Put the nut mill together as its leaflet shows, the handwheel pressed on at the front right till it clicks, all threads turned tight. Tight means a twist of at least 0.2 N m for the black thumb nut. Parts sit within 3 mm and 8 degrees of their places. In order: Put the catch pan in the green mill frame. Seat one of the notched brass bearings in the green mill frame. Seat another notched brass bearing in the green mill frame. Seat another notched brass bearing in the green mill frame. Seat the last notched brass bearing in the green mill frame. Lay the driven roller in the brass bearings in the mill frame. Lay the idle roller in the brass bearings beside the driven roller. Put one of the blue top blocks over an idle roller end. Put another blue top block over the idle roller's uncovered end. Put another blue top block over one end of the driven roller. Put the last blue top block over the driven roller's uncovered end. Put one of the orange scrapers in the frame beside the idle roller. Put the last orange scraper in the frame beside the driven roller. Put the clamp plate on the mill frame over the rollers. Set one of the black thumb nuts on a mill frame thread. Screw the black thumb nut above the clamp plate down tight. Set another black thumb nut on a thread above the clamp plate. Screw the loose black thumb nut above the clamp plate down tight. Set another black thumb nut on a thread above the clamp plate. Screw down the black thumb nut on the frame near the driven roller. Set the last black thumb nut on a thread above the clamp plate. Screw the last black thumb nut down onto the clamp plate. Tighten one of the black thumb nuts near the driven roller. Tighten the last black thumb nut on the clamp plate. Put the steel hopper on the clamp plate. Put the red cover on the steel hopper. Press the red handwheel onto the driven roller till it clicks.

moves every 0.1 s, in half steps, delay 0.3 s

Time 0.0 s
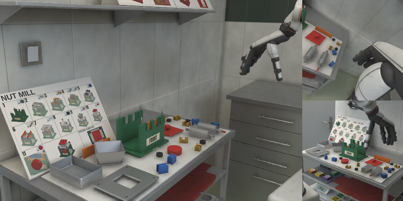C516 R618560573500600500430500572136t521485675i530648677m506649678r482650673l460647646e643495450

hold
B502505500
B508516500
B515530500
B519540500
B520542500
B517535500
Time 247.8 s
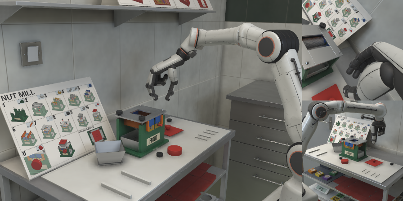C516 R516589585497600499400497509031t521540676i534592678m509593678r486557594l470556585e598526498

R527570589
R520588567
R514594543
R507580522503500499500
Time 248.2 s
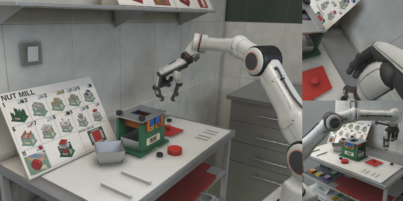C516 R523599608499600499400499509031t521540676i534592678m509593678r486557594l470556585e596543516

R501560509
R500530500
hold
hold
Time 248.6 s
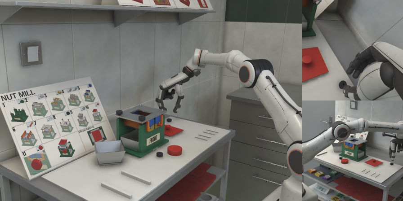C516 R526618616499600499400500509031t521540676i534592678m509593678r486557594l470556585e595551522

hold
hold
hold
R499498497
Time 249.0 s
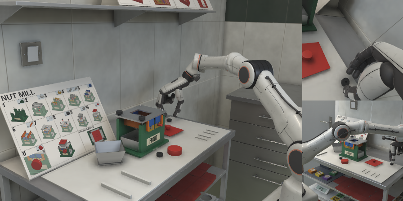C516 R526620616499600500400499509031t521540676i534592678m509593678r486557594l470556585e595550522

R497498497
hold
hold
hold
R503510497
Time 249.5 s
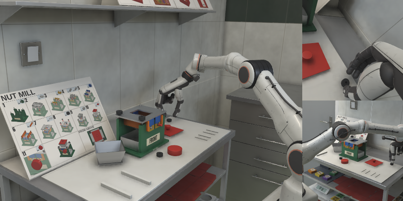C516 R525620616499600500400499509031t521540676i534592678m509593678r486557594l470556585e595550522

R503522497
R503530497
R501524496
R501512498
R501502498
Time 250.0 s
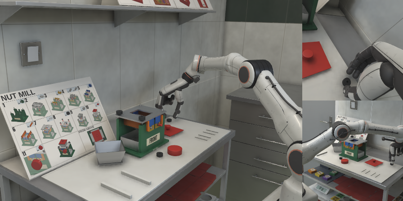C516 R526624616500600500400500509031t521540676i534592678m509593678r486557594l470556585e595550522

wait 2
Rt500504500i500495500m500494500
hold
Rt500505500i500495500m500494500
Rt500505500i500495500m500494500
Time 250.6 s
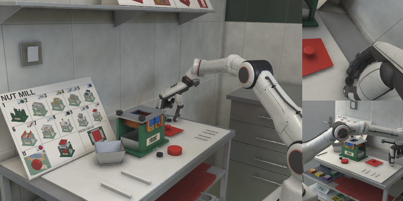C516 R526626616499600500400500509031t521540676i534592678m509592678r486557594l470556585e595550522

Rt500505500i500495500m500494500
Rt500505500i500495500m500494500
Rt500501499i500495500m500500499
Rt500505498i499499499m500497498l500500499
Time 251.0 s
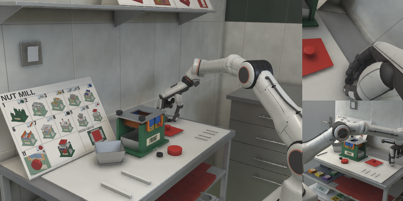C516 R526626616500600500400500509020t521544677i534585678m509585679r486557594l470556585e595550522

Rt501509498i499498499m500496498r500500497l500500497
Rt501512497i499498498m500494498r500500496l501500496
R499488496t501513497i499496499r500500496l501501496
R500470489r500500496l501501496
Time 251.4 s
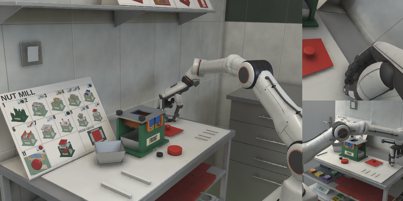C516 R526626616500600500400500509018t521544677i534583678m509583678r486557594l470556585e595550522

R496450469502494501500m499494497r500500496l501501496
R490438439502488501500i499495498r500500496
R486432414500484500500r500501496l500501497
R486432403498484499500r500501496l500501497
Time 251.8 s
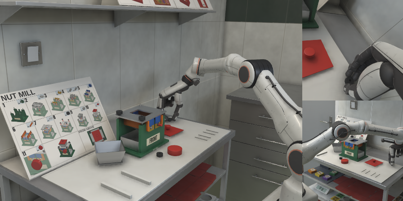C516 R526623615499600500400499509016t521546677i533583678m509583679r486557588l470557579e596547519

R485434401498484499500
R484436398498482499500r499501497l500501497
R484438398498482499500
R484438396496482499500
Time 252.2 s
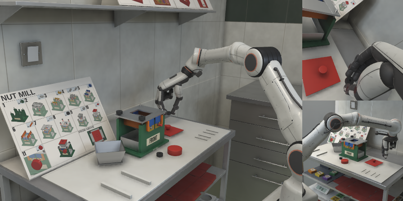C516 R522609597499600501400499498016t521546677i533583678m509583678r487558583l470558575e597532505

R484436396496482499500m500495498r500502498l500501499
R484438398496484499500
R484444396496482499500
R484450396498480499500r499502499
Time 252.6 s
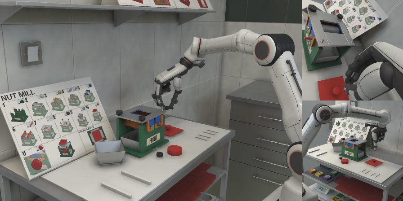C516 R519596575499600501401499485016t521546677i533583678m509583678r486558581l469559573e600522491

R487468412498482499500
R491494437496486499500
R495510466496492499500
R498508487
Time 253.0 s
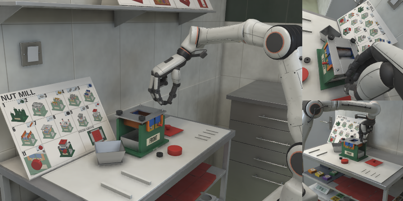C516 R515584553499600501404499472016t521546677i533583678m509583678r486561579l469560572e603516479

R501500496
hold
hold
hold
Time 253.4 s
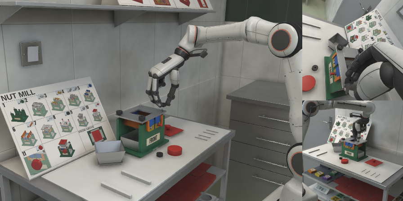C516 R514586547499600501406500467016t521546677i533583678m509583678r485561579l469560572e603516478

hold
R504498499
R504498499500498500500
hold
hold
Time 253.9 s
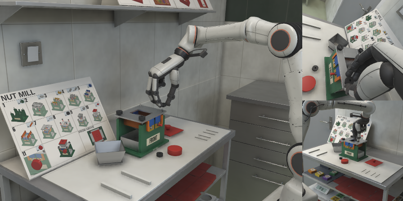C516 R514586547499600500406499467016t521546677i533583678m509583678r485561579l469560572e603516478

R500502500
R498504499498500499500
R496506499
R496506501499502497500
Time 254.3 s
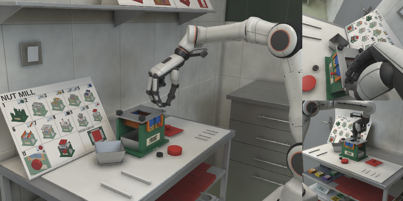C516 R514586547499600500406499466016t521546677i533583678m509583678r485561579l469560572e603516478

R497506501501510498500
R500504500500516500500
R503500497499520502500
R504498499502520501500
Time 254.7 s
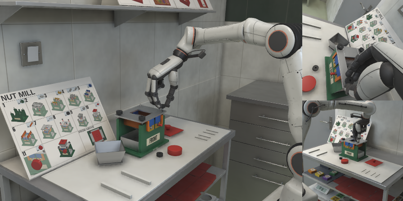C516 R513588548501600499405501469016t521546677i533583678m509583678r485561579l469560572e602517479

R505498498502520501500
R503500497502520501500
R501500498502520501500
R501498498500518500500
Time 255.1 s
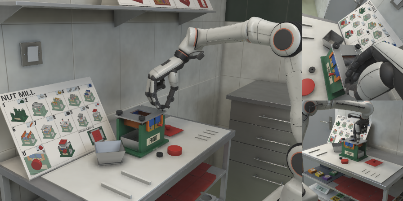C516 R513588547501600499401501484016t521546677i533583678m509583678r485561579l469560572e605515475

R501498498499518502500
R500500500501520503500
R502498501502520501500
R503498499502520501500
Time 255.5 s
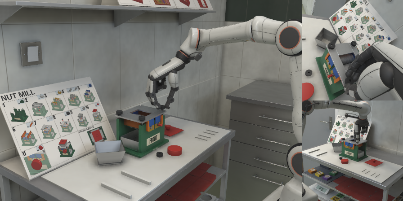C516 R513588547501600498400500498016t521546677i533583678m509583678r485561579l469560572e607513471

R503500499500520500500
R503500499500518500500
R503500499502512501500
hold
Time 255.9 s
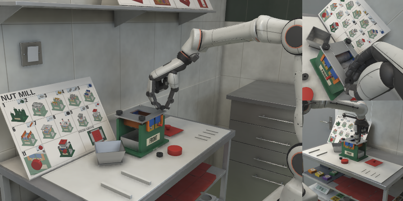C516 R513589547500600498401500513016t521546677i533583678m509583678r485561579l469560572e609512467

hold
hold
R500502500
R500504500
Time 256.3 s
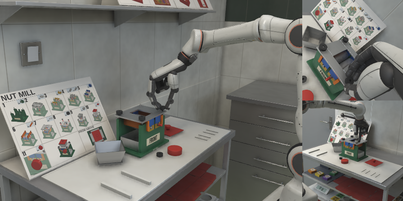C516 R513589547500600499402500519016t521546677i533583678m509583678r485561579l469560572e610512466

R503506499
R503504499
Rt501509498m500496499
Rt501511497
hold
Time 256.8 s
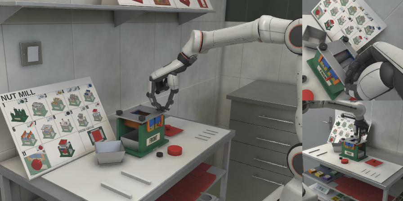C516 R513590547500600499402500519016t521546677i533583678m509582678r485561579l469560572e610512466

hold
Rt500506498i500498499m500498499
Rt500499500i500499500m500499500
Ri500501500m500501500
Rt500499500i500502500m500502500
Rt500498500i500503500m500503500
Rt500497500i500503500m500504500
Rt500494500i500507500m500510500r500498505l501497503
Rt500497500m500508500l500498504
Rt501500500m500505500r500497510l501497508
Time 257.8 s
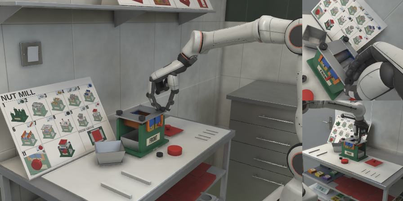C516 R513590547500600499402500519021t521543677i534586678m509585678r485561579l469560572e610512466

Rl501499504
Rr500500505l500500502
R503498499501500503500r500500503l500500502
R503496497r500500503
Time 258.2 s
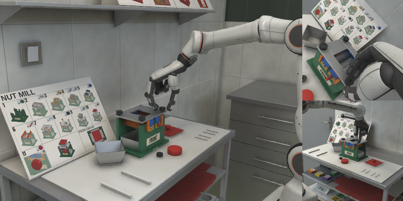C516 R513590547500600499402500519032t521539677i534592678m509593678r486558587l469557579e610512466

R505496498502498505500r500500503
R505496498r500499502l501500502
Rl501500502
hold
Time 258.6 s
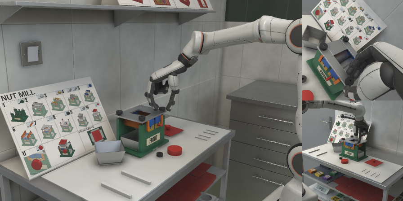C516 R513590547498600500402499518031t521540677i534592678m509593678r486558592l469556581e611512465

Rl501499502
hold
R495498496
R483496489
R483496477502502501500
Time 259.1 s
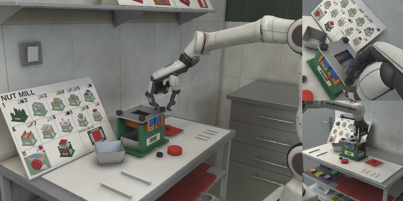C516 R514590547497600500402497518031t522540677i534592678m509593678r486557594l470556584e611512465

R499498461
R519498466
R534498495
R536498530
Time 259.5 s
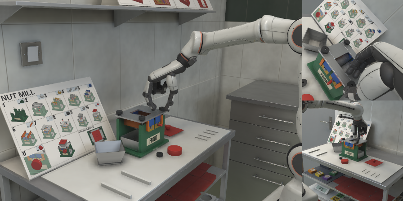C516 R511590542497600501402497519032t521540677i534592678m509593678r486557594l470555584e613511462

R526498556
R511500564m500494498
R494502553i499499500m500493498
R478504530i498496500m500499500
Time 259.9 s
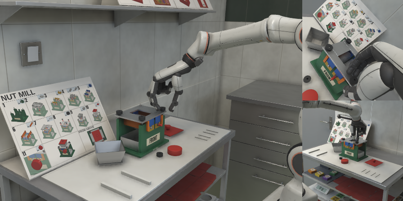C516 R517589546496600501402496518034t522540677i534594678m509597679r486557594l470555584e613511462

R466502494
R467498467
R480496450i501500500
R494496445
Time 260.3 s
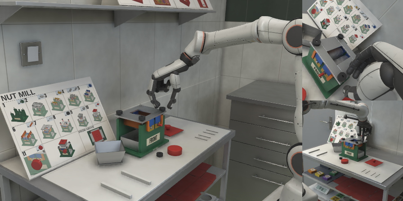C516 R512590552497600500402497518031t522540677i533592678m509592678r486557594l470555584e609513468

R510498444t506506499
R525498466t505507499
R537498497t501502500
R536500530
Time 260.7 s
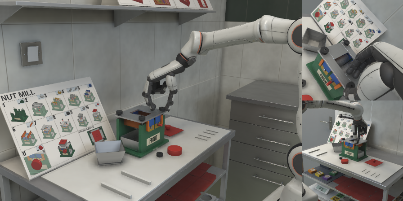C516 R511589542497600501402497519032t521539677i534592678m509592678r486557594l470555584e613511462

R526500556t499499500
R511502564m499494498
R491502554m499493498
R476504530i498495499m500499499
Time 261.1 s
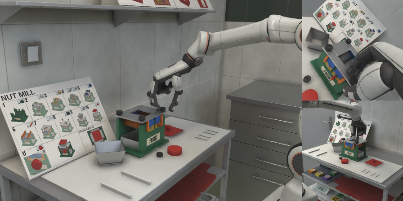C516 R517589546496600501402496518033t522541677i535594679m509598680r486557594l470555584e613511462

R466500494
R470498466
R482496451
R496498445i500501500
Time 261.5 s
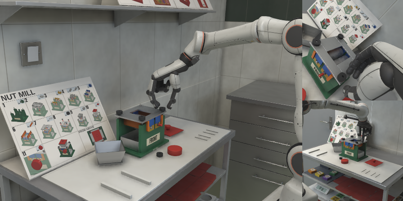C516 R512590552497600500402497518031t522540677i534592678m509592677r486557594l470555584e609513469

R509498446t506506500
R525498466t505507499
R537498497t501502500
R536500530
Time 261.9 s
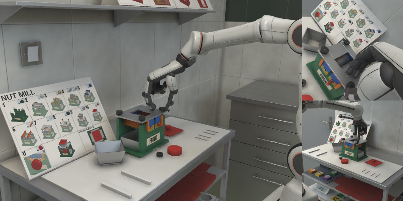C516 R511590542497600501402497519032t521539677i533593678m509592677r486557594l470555584e613511462

R526500556t499499500
R511502564m499494499
R491502554i500498500m499494499
R476504530i499495499m500499500
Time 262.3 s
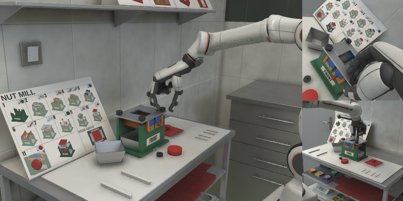C516 R517589546496600501402496518034t522541677i534594678m509597679r486557594l470555585e613511462

R466500494
R469498468
R481498453
R496498445
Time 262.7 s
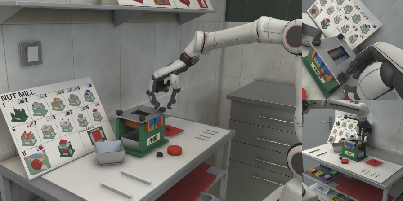C516 R512590552497600500402497518030t522540677i534592678m509592678r486557594l470555585e609513468

R510498444t507505500
R524498464t506507499
R536498494t501502500
R536500530
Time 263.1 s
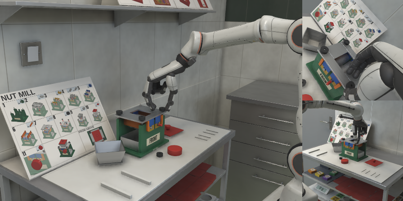C516 R511590542497600501402497519032t521539677i534592678m509592678r486557594l470555585e612511462

R526500556
R512502566
R493502555t499500500m499493498
R478502530m500498500
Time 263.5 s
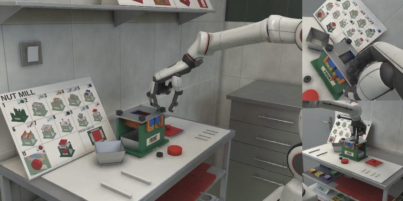C516 R517589546496600501402496518033t522541677i534593678m510598679r486557594l470555585e613511462

R466500494m500500501
R467498467m500501500
R479498452m500501500
R496498445
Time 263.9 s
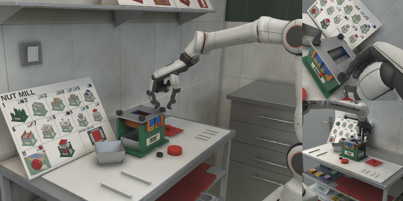C516 R512590552497600500402497518030t521541677i534592678m509592678r486557594l470555585e609513468

R510500444t508505499
R524498464t507508499
R537498497t502502500
R538498531t499500500
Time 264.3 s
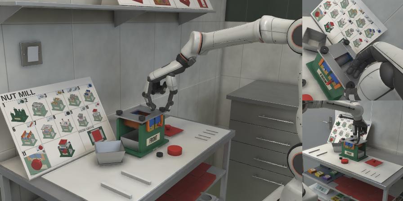C516 R511590542497600501402497519032t521539677i534592678m509593678r486557594l470555585e612511462

R526500556
R510502565m499493498
R493504555m499492498
R478504530m500498499
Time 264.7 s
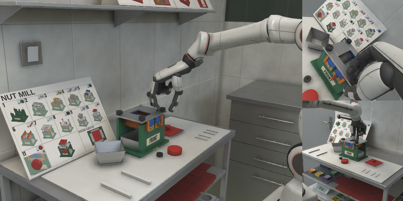C516 R517589546496600501402496518034t522541677i534593678m510598680r486557594l470555585e613511462

R466500494m500501500
R470496478
R486496486
hold
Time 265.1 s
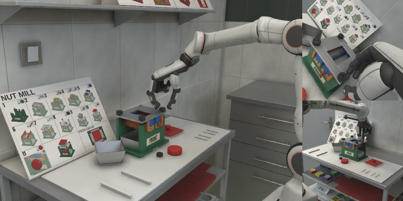C516 R512590552497600500402497518030t521541676i534592678m509592677r486557594l470555585e609513468

Rt503503500
Rt504503500
R499500485t504504500
R494500464
R498498446t506505499
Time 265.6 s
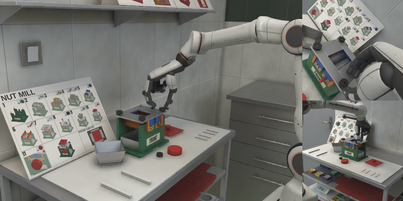C516 R511590551497600501402497518033t519538677i534592678m509593678r486557594l470555585e609513468

R510500444t509508499
R524500464t508510498
R537498497t500501500
R536498530t498498500
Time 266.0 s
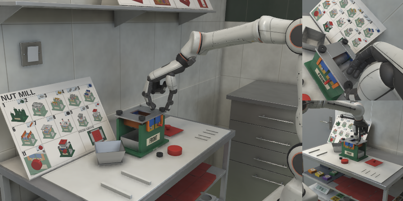C516 R511590544497600501402497518033t521538677i534592678m509593678r486557594l470555585e612511462

R526500556t497497501
R510502565m499494498
R493502555m499493498
R478504530m500498500
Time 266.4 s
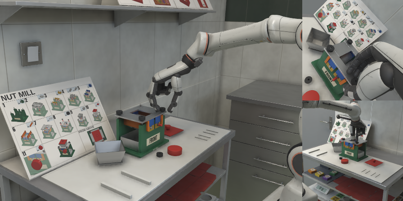C516 R516589544496600501402496518033t523542676i534592678m510599679r486557594l470555585e613511462

R466500494m500500501
R467496467
R481496453
R497498444
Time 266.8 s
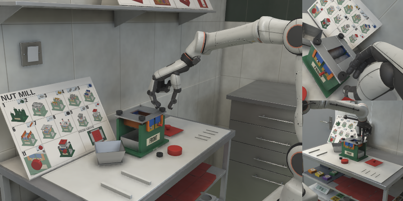C516 R513590553497600500402497519030t522540677i534592678m509592678r486557594l470555585e609513469

R510500442t508505499
R522498463t508508499
R536498496t501502499
R536500530t499500500
